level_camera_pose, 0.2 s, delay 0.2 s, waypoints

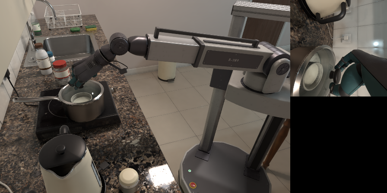R -259 452 706, -55 74 38, -58 -1 -82, 38, tips 15 16 122, 24 67 123, 6 70 123, -7 29 65, -17 31 56. Camera 654, 0 59 81, 100 0 0
R435613426445574538442499418038t500500500i500500500m500500500r500500500l500500500

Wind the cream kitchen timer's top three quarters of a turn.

R436611426445574538442499418070t500486500i500521500m500520500r499502507l499501513
